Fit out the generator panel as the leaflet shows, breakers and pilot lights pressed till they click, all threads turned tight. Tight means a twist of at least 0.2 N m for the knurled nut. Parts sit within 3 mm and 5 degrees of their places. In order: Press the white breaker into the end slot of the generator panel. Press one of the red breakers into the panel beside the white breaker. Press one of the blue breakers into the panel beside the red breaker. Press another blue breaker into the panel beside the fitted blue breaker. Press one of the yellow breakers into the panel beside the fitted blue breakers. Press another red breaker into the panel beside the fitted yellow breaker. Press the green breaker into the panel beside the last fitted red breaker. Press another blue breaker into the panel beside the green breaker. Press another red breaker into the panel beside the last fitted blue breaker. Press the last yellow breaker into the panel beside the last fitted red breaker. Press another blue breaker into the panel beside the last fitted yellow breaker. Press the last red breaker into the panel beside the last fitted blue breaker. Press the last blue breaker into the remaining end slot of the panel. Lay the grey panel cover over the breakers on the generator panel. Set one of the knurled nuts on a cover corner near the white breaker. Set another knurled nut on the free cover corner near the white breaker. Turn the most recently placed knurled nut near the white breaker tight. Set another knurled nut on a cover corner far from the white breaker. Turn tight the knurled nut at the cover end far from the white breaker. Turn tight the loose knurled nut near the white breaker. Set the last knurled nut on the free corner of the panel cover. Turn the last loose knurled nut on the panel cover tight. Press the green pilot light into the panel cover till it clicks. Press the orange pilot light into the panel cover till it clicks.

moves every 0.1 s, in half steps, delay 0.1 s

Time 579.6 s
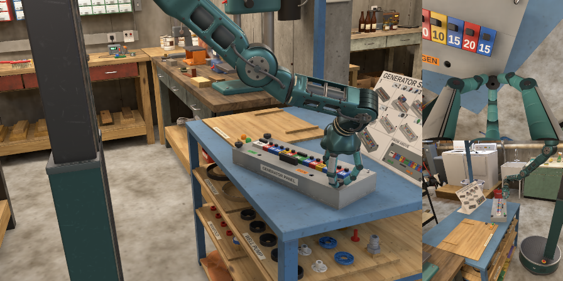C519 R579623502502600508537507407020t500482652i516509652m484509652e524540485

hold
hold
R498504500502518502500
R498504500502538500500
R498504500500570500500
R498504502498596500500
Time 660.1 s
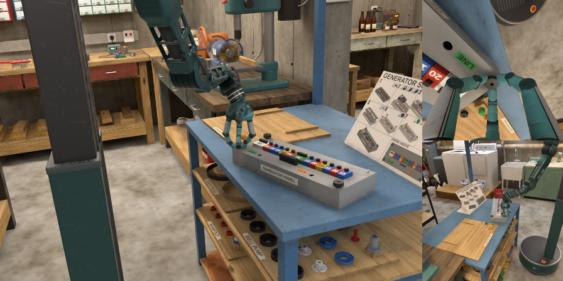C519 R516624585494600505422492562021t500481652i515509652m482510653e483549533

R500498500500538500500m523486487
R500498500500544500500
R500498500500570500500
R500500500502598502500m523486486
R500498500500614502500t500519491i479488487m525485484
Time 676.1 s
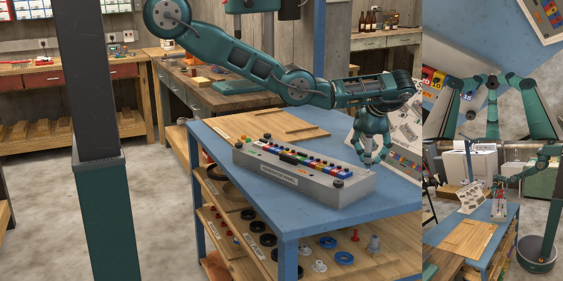C519 R606619522504600507555504417020t500481652i516509652m484509652e547557498

R500500500
hold
hold
R500506500
R500512500
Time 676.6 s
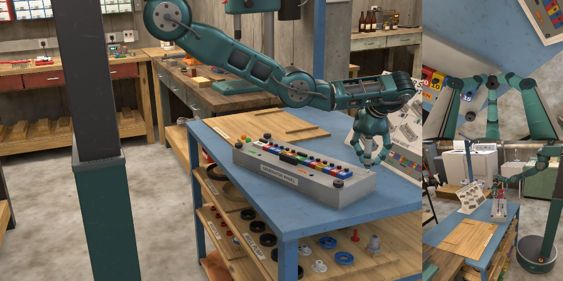C519 R606619522504600508555504417020t500481652i516509652m484509652e548557498

R500516500
R502516500
R500514500
R500512500
hold
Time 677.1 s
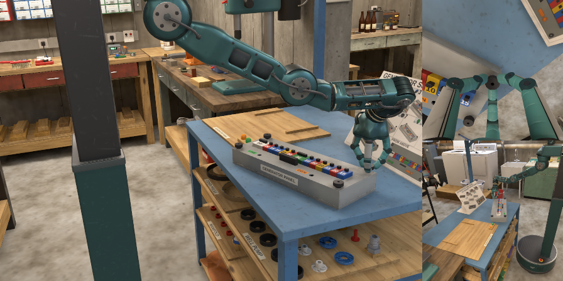C519 R606622522504600508556504417020t500481652i516509652m484509652e548556498

hold
hold
R498504498502518500500
R498504498502540500500
R498504498500570500500
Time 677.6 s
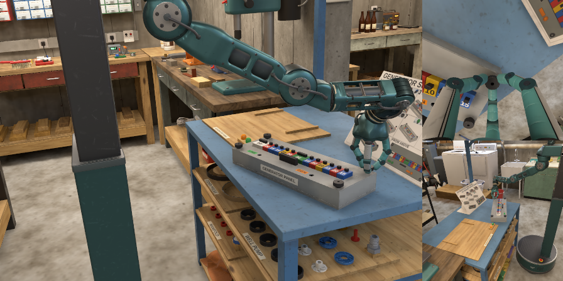C519 R606623522505600508548505413020t500481652i516509652m484509652e545560498

R498504498498594500500
R496504500500610500500i481488488m518489489
R496504500500618500500
R496504500500620500500
R496504500500620500500i481488488m518489490
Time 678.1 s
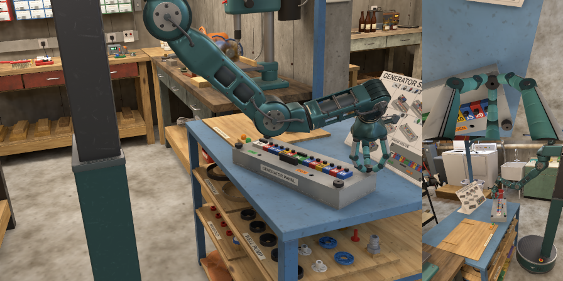C519 R606623522508600501463504407020t500481652i516509652m484509652e528578499

R496504500500614498500i481488488m518489490
R498502500500602498500i481488488m518489490
R498502500500568498500i481487488m518489489
Rt500516492i481487488m518488489
Ri481487488m518488489
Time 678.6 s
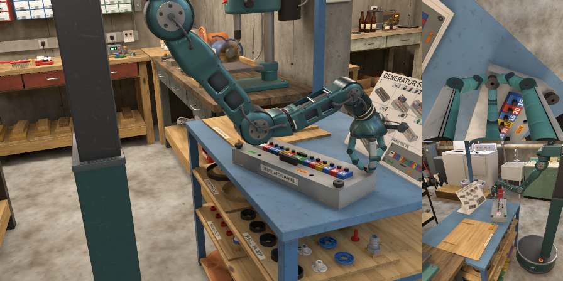C519 R606623522507600495407505463020t500481652i516509652m484509652e523582504

Ri481487488m518488489
Rt500505497i492494495m507495496
Rt500495498i504502499m496502499
Rt500495498
Rt500494498i504503499m496502499
Rt500492500i505503500m495503500
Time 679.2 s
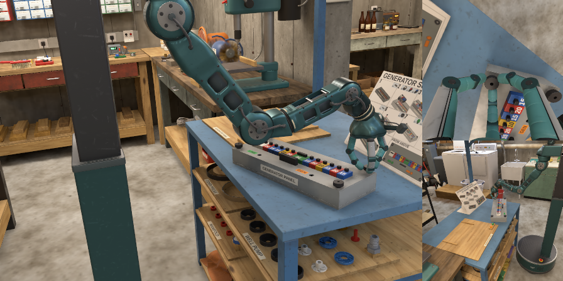C519 R605624522507600495407504464028t500476650i518511651m481511651e522582504

Rt500495502i507504501m493504501
Rm495503502
hold
Rt500501501i501501501
hold
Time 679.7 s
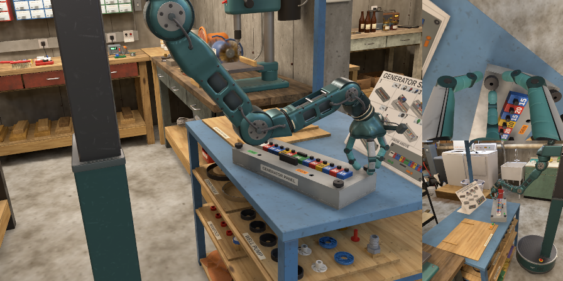C519 R605623522507600495407505464042t500471652i526515652m474515652e522582504

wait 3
R500502500
Re498488500
Re496480500
R500498500500502500500
Re498490500
hold
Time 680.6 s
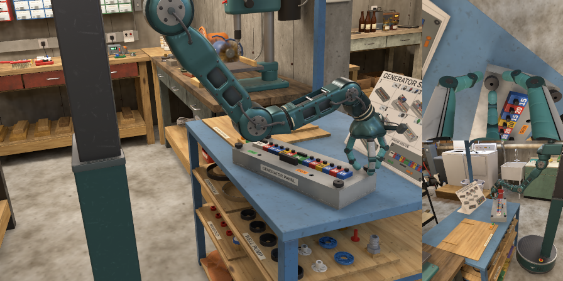C519 R605623522507600495407504464042t500471652i526515652m474515652e522579504

hold
hold
hold
R500500500500490502500t500504500i497498500m503498500
R500500500499478506500t500503499i496498499m504498499
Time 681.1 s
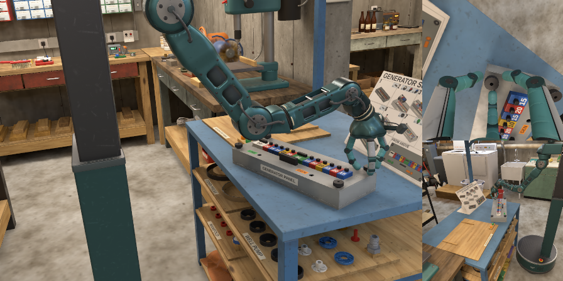C519 R605623522507600495407504464042t500471652i526515652m475515652e522578504

R502498500497460512500t500508497i490494496m510494496
R502498500496440516500t500501500i499499500m501499500
R502498502492416519500t500505499i494497498m506497498
R502498502490398519500t500510497i489494495m511494495
R502498504488390515500t500498501i503502501m497502501
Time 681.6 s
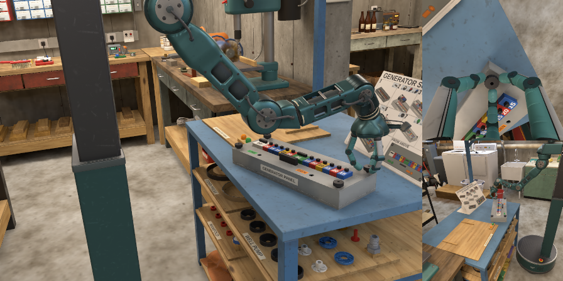C519 R605623522498599490438491422026t500478651i518510650m482510650e533570503

R500498504487386511500t500495502i505503503m493504503
R498498502489386505500t500494502i506503503m493504503
R498498500496386502500t500498501m497502502
R498500500500386502500i501500500
R500498498500388502500
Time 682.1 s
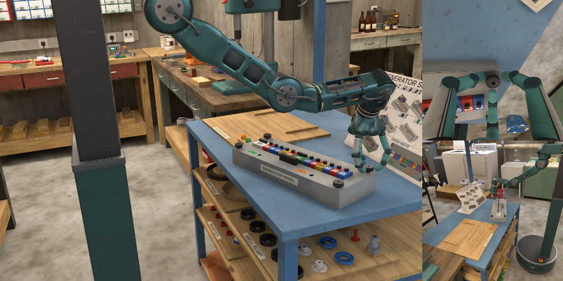C519 R605623523507598483535481408036t500474653i523513653m477513653e543558505

R500498498500388500500m501500499
R498500500500386500500i499500500
R498500500500386502500
R500498498500386502500
R500498498500386500500
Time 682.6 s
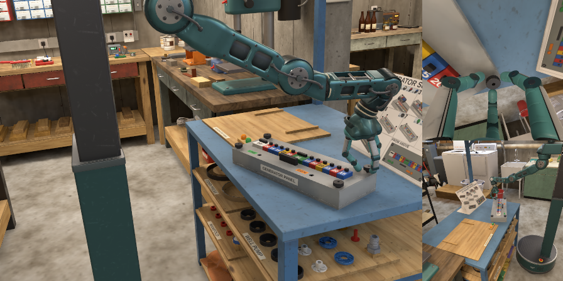C519 R606623522518598496596482481034t500474653i522513653m478513652e549548509

R500500498500386500500
R500500500500386500500
R500500500500388500500
R500500500498386500500
R502500500498386500500
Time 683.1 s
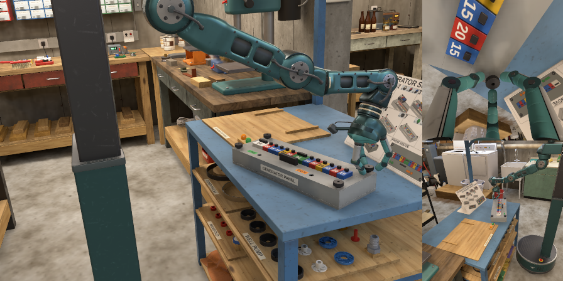C519 R606623522512598514566481572034t500474653i522513653m478513652e547551512

R502500500500386500500
R500500498500386500500
R502500500500388500500
R502500500498388498500
R502500502500386498500
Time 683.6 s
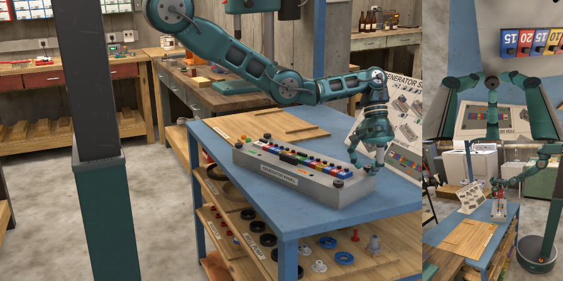C519 R606623522494598518472481594034t500474653i522513653m478513652e540561511

R500502502500386500500
R502500502500386500500
R500500502500388498500
R500500500500396498500
R500502500500410500500
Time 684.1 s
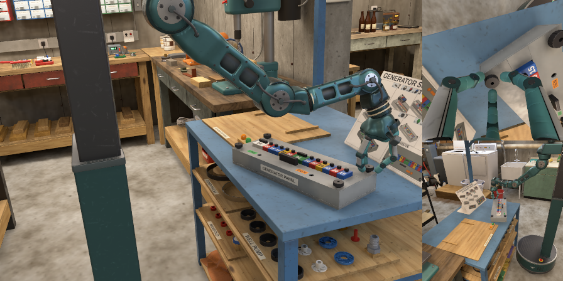C519 R606623523482598504405482526034t500474653i522513653m478513652e535567508

R502500500500446500500
hold
hold
R498500500502500500500
hold
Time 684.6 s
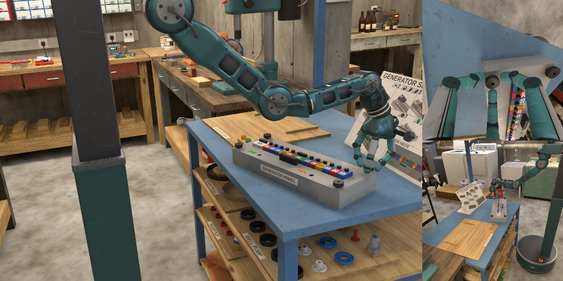C519 R606623523482598498402482494034t500474653i522513653m478513652e535567507

hold
R500500498500502500500t500504500i497498500m502499501
R500502500500504500500t500506500i495497500m503498501
R500502500500510500500t500506499m504498500
R500500500500516500500i495497500m505497500
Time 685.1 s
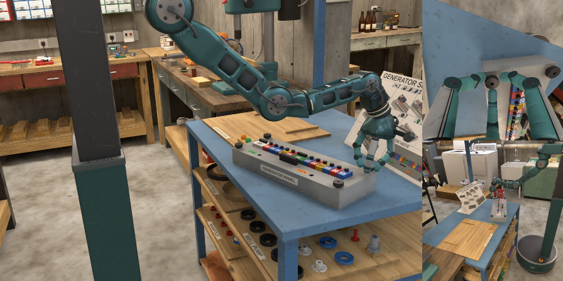C519 R606623522482598499402482496028t500478653i519511653m480512653e535567507

R498500498500534500500t500501500i495497500m505497500
R498500498498554500500i499499500m505497500
R498500498498580502500t500506498i493496497m506497497
R498500498500600502500t500514494i485491491m514492491
R498500498500612500500t500520490i478487486m521488486
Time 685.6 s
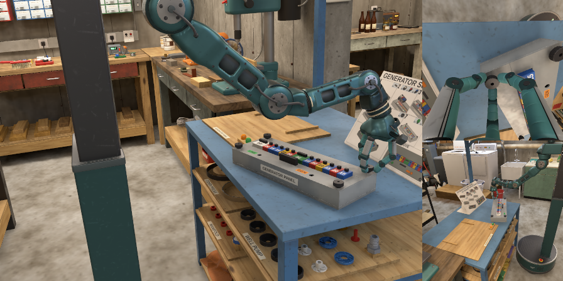C519 R606623522483598508411481542023t500479653i516509653m483510653e536565509

R496500498500614500500t500521489i476486484m523486485
R496498500498614500500
R496498500498614502500m523486485
R496498500500614502500m523486485
R496498500500614500500
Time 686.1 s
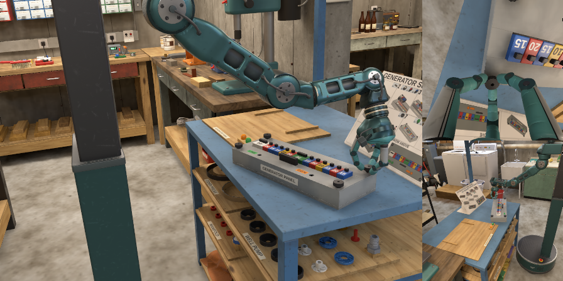C519 R606623522498598518490482598020t500481652i515509652m484509652e542558512

R496498500500614500500
R496498502500614500500
R496498502502614502500
R496498502502614502500
R496498502500614500500
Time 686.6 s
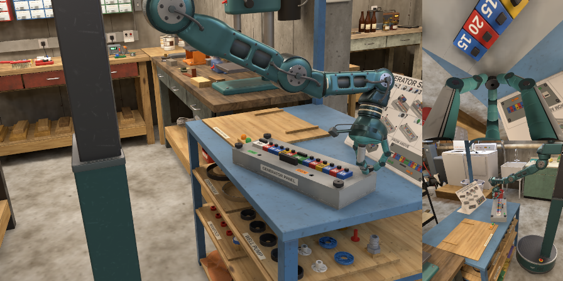C519 R606623522515598511579482559020t500481652i515509652m484509652e549547511

R498498502500614500500
R498496502502614500500
R498496502502614500500
R498498502502614500500
R498498502502616498500
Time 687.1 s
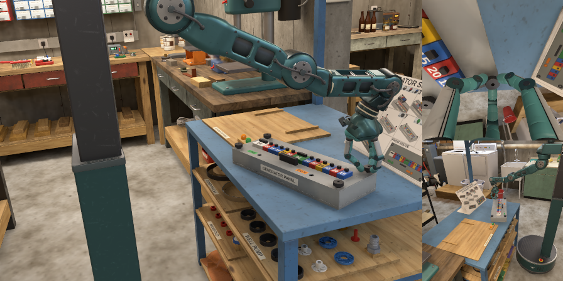C519 R606623523517598493592482464020t500481652i516509652m484509652e548550507

R500498502500616498500
R500498502500616498500
R500498500500614498500
R500496500502614498500
R500496500500616498500
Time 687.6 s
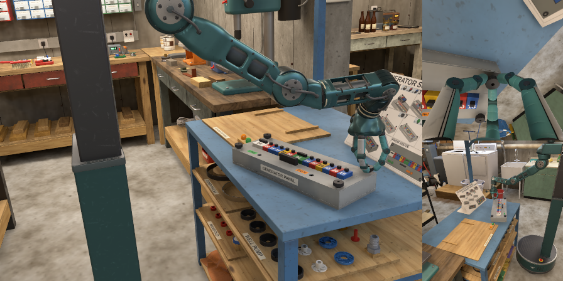C519 R606623523502598481517481403020t500481652i516509652m484509652e542560505

R500496500500616498500
R500496500498614496500
R500496500498612496500
R500496498498606498500
R500496498500592498500
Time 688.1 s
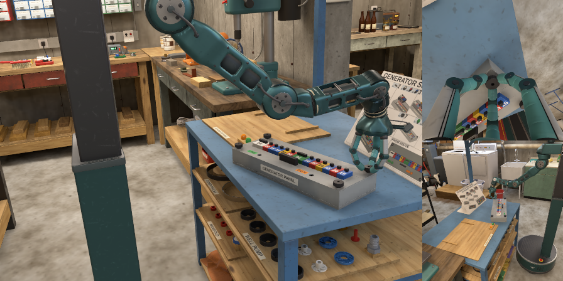C519 R606623522485598488426481435020t500481652i516509652m484509652e536566506

R500496500498558496500
hold
hold
hold
R498498500500500500500
hold
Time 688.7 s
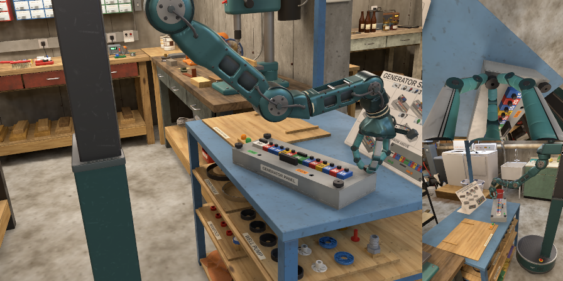C519 R606623522483598493409482464020t500480652i516509652m484509652e535567506

Ri477485484m522486485
Ri477485485m522486485
R498498500500496498500t500512495i486491492m514491492
R498496502498488498500t500502499i497498499m503498499
R498496502498472498500t500499500i501500500m499500500
R500496502500452500500t500499500i501501500m499501500
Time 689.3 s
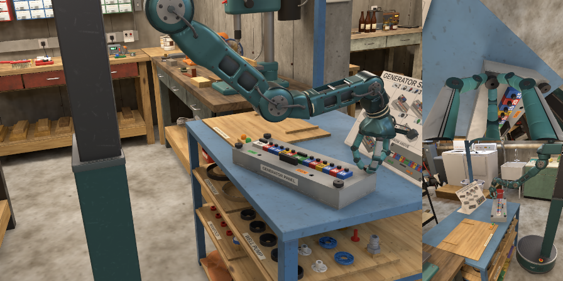C519 R606623522483598492410482460023t500479653i517510653m484509652e535567506

R500498502500430500500t500499499i501501499m498501499
R500498502500408498500t500499499i501501499m497501500
R498500502500394498500t500497499i503502499m496502500
R500498500500388500500t500497500
R500498500500386500500t500499500
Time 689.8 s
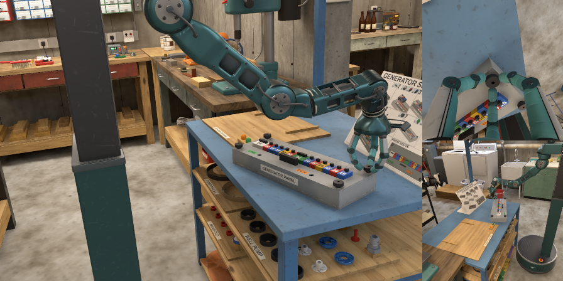C519 R605623523493598483462481409030t500475652i520512652m481511652e538564505

R500498500502386500500i501501500m499501500
R498500500502388500500m499501500
R498500498500388500500
R498500498500388500500
R498498500500386500500
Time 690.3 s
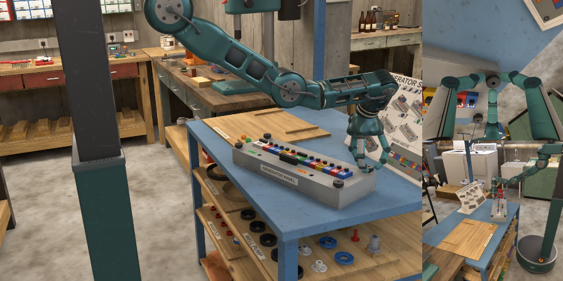C519 R605623522511598485558481421033t500475652i522512652m479512652e545556506

R500498500500386500500
R500500498500386502500
R500498498500388502500
R498498498500388500500
R498500500500386500500
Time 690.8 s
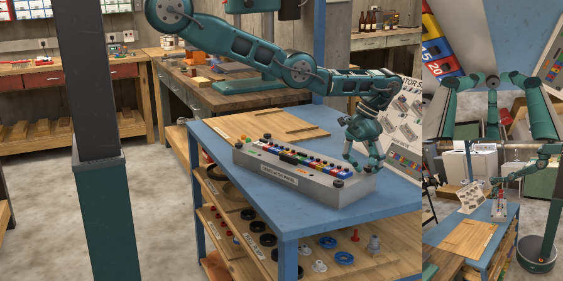C519 R606623522518598502598482508033t500475652i522512652m478512652e550547509

R500500500498386500500
R502500500498386500500
R500500500500386500500
R502500500500386500500
R502500498500388500500
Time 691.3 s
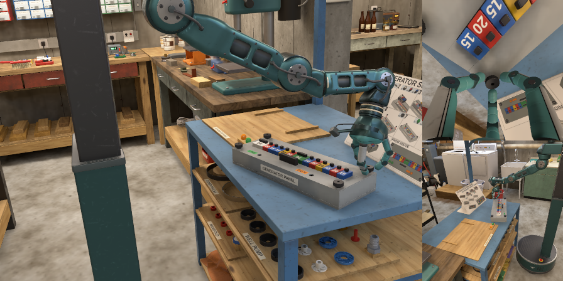C519 R606623522508598517544481588033t500475652i522513652m478512652e545553512

R502500500500388498500
R500500500500386498500
R500502502498386498500
R502500502498388500500
R502500502500388500500
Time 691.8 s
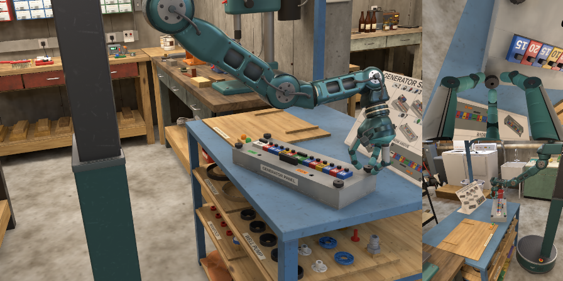C519 R606623522490598515448482583033t500475652i522513652m478512652e538563511

R502500500500388500500
R500502500500390498500
R500500500500398498500
R500500500500420498500
R500500500500456500500
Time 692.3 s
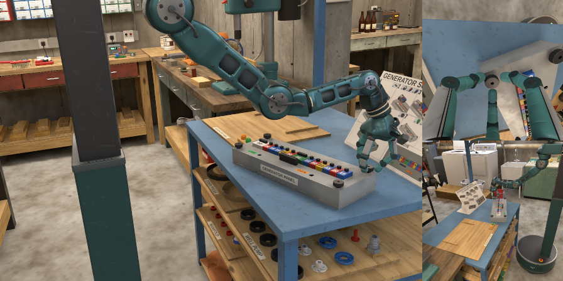C519 R606623522482598500402482505033t500475652i522513652m478512652e535567508

hold
R500500500
hold
Rt500503500i497498500m503498500
R500500500502502500500
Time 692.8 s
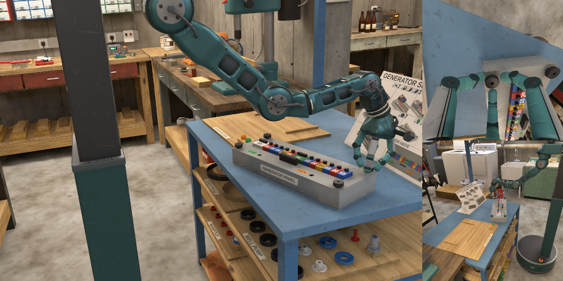C519 R606623522482598498402482494032t500476652i521512652m479512652e535567507

R500500500502506500500t500503500i496498500m504498500
R500502500500512500500t500503500i496498500m504498500
R500500500498522500500t500503500i496498500m504498500
R498500498500540500500t500499500i499499500m504498500
R498500498500562500500t500502499i497498498m503498498
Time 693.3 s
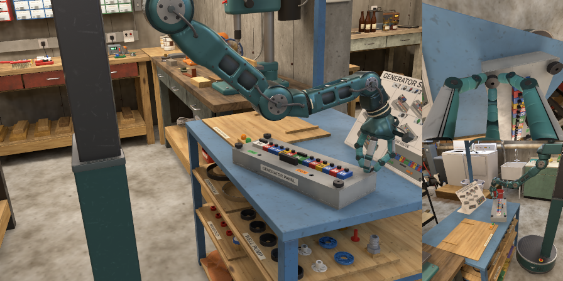C519 R606623522482598502402482510024t500478652i517510653m483510653e535567508

R498500498500588500500t500510496i487493493m512493493
R498500498500606500500t500517493i481489489m519489488
R498500498500612502500t500520490i478487486m522487485
R498500498500614502500m522487486
R496498498498614502500t500518491i479488487m522487486
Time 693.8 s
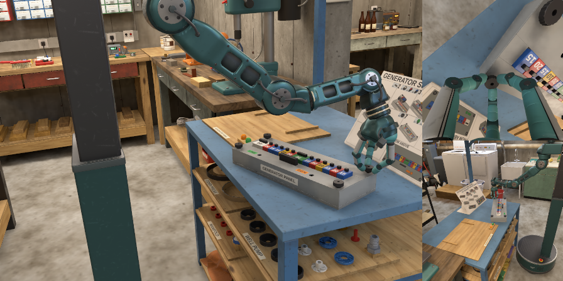C519 R606623522490598516448481583020t500480651i515509651m484509652e538563511

R496498500498614500500m522487486
R496498500500614500500
R496498500500614500500
R496498500502614502500
R496498500502614502500
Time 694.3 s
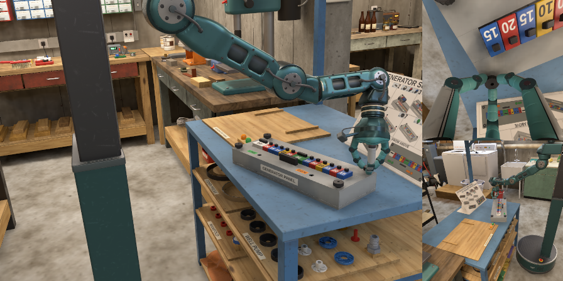C519 R606623523509598516544482588020t500480651i515509651m484509652e545553512

R496498500502614502500
R496498502500614500500
R496498502500614500500
R496498502502614500500
R496498502504616500500
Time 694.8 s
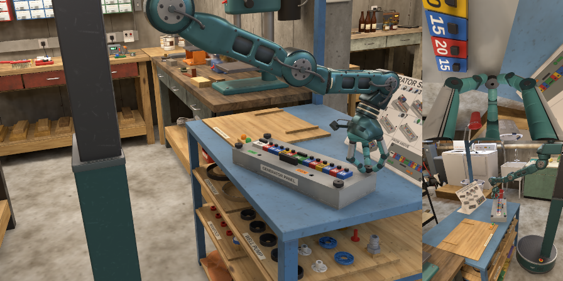C519 R606623522519598500598481508020t500481651i515509651m484509652e550547510

R498498502502616500500
R498498504502614500500
R498498504502614498500
R498498502502616498500m522486486
R500498502502614498500m522486486
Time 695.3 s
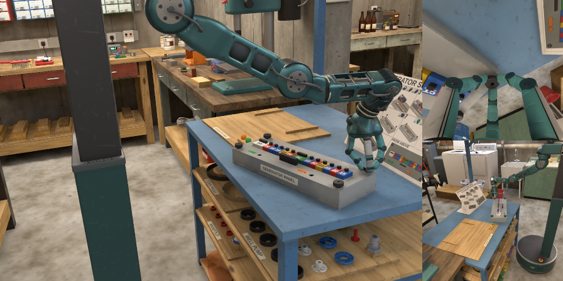C519 R606623522510598484557481420020t500480651i516509652m485509651e545555506

R500498502502614498500i478487486m521486486
R500498502500616498500m521486486
R500498502500616498500m521486486
R500498502500614498500m521486486
R500498500500614496500m521486486
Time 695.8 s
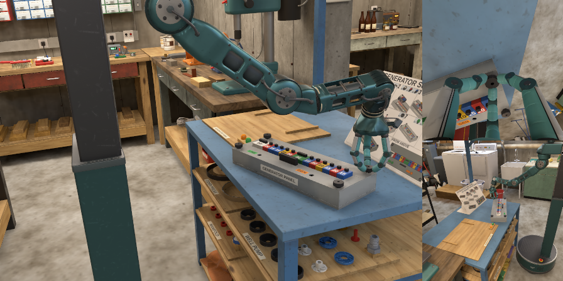C519 R606623522491598483461481410020t500480651i516509652m485509651e539564505

R500498500500612496500i479487486m521486486
R500498500498604498500i479487486m521486486
R502498500498582498500i479487486m520486486
R500498500498544498500i479487486m520486486
R500496502i479487487m521486486
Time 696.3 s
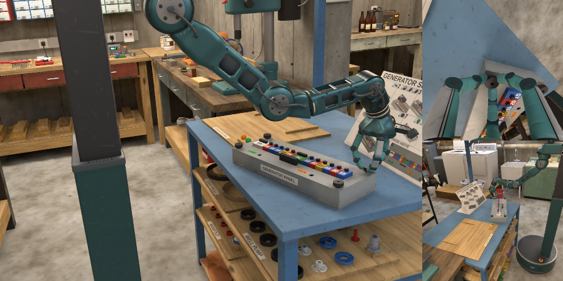C519 R606623522482598493409481463020t500480651i515509651m485509651e535567506

R500498502500502498500i479487487m520486486
Ri479487486m520486486
Ri479487487m520486487
R500496502500496498500t500511495i487492493m513491493
R500496502500488498500t500502499i498498499m502498499
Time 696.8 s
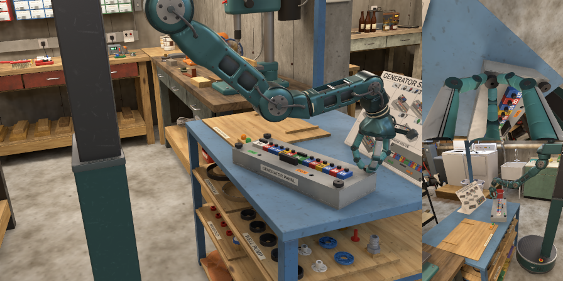C519 R606623522483598493409482464021t500480652i516509652m485509652e535567506

R500498502500472500500t500499500i501500500m499500500
R500498502500452500500t500499500i501501500m499501500
R500498502500430498500t500499500i501501500m499501500
R500498502500408498500t500498500i501501500m498501500
R498500502500394500500i501501499
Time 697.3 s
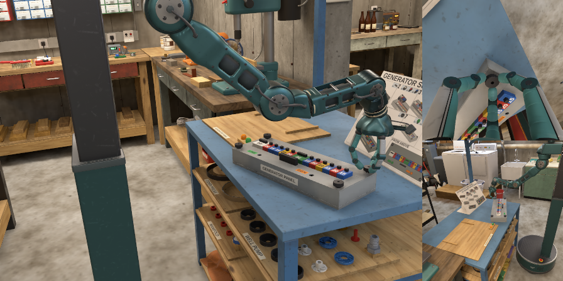C519 R605623523489598486437482424027t500477652i519511653m483510652e536566505

R500498502500388500500
R500498500500388500500t500501500
R498498500502386500500
R498500500502386500500
R498500500500388500500
